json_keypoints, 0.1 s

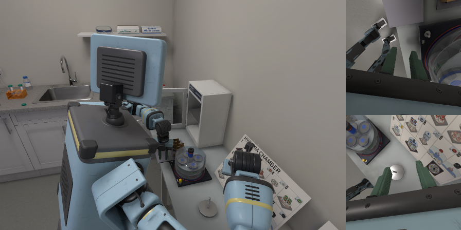R 427 -314 291, 43 39 -81, 66 -75 -1, 50. L 350 125 77, -4 -7 -100, 77 -64 1, 27. Base. Camera -72 -628 850, 47 74 -49, 85 -53 2
{"right": {"points": [375.5, -360.9, 388.8, 404.4, -287.5, 291.9, 450.4, -339.7, 291.1]}, "left": {"points": [354.7, 134.0, 196.4, 368.0, 110.5, 77.1, 331.9, 140.5, 76.5]}, "base": [0.0, 0.0, 0.000]}

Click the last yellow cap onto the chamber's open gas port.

{"right": {"points": [375.4, -360.9, 389.0, 404.3, -287.6, 292.1, 450.3, -339.8, 291.3]}, "left": {"points": [375.7, 191.9, 194.6, 383.9, 159.6, 76.9, 345.4, 186.3, 76.3]}}
